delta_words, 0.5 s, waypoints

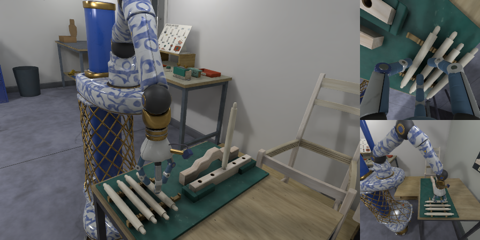R -40 437 553, 3 100 -4, -75 0 -66, 38, tips 0 -27 147, 23 13 147, -24 14 146. Base. Camera 493, 3 39 92, 100 -7 0

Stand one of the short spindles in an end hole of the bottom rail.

R left 1 down 29 tipaway 2 tipleft 2 open 1i500501500m500500500 B500500500
